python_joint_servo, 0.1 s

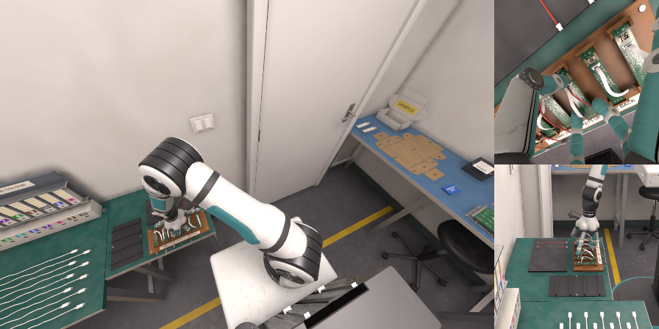R joints -43 51 106 -13 19 -125, 446 340 840, 10 0 -99, -99 -1 -10, 44, tips 0 -30 147, 113 -37 129, 18 24 146, -17 24 147, -113 -37 129. Torso joints 790. Base. Camera 12 159 1731, 58 -26 -77, -40 -92 0
arm.servo_j([-0.757, 0.893, 1.847, -0.219, 0.332, -2.187])
arm.gripper.move(0.044)
arm.move_thumb(0.000, -0.030, 0.147)
arm.move_index(0.113, -0.037, 0.129)
arm.move_middle(0.018, 0.024, 0.146)
arm.move_ring(-0.017, 0.024, 0.147)
arm.move_little(-0.113, -0.037, 0.129)
torso.move(0.790)
base.move(0.000, 0.000, 0.000)

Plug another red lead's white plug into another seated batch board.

arm.servo_j([-0.758, 0.904, 1.842, -0.221, 0.328, -2.184])
arm.gripper.move(0.045)
arm.move_middle(0.018, 0.025, 0.146)
arm.move_ring(-0.017, 0.025, 0.147)
